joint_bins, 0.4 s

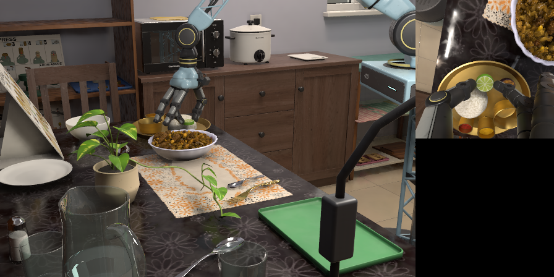R joints 17 46 8 95 -8 39 -43, 765 -135 70, 2 2 -100, 79 61 3, 35, tips 0 -30 176, 30 116 164, 0 29 178, -30 111 167. Torso joints 476. Base. Camera 782 1501 500, -5 -95 -30, -100 6 -1

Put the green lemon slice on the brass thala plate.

127 137 127 127 127 120 129 34 128 128 128 128 128 128 128 128 128 128 128 128 128 128 128 128
